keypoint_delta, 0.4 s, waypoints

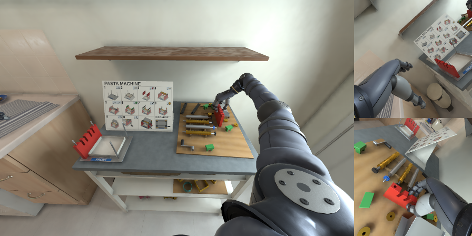R 278 444 636, 0 100 -1, -100 0 5, 24, tips 15 27 124, 24 66 125, 6 66 125, -10 40 66, -21 39 60. L -622 282 275, 11 93 36, -27 38 -89, 96, tips 15 12 123, 21 -106 124, 4 -106 125, -13 -107 122, -28 -104 102. Base. Head -33 39. Camera 536, 0 63 78, 100 0 0

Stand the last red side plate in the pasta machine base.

R502501500483500500511500499t500507500i500492500m500492500r500500500l499501500 L500500500499500501499501501 B500500501 E505501
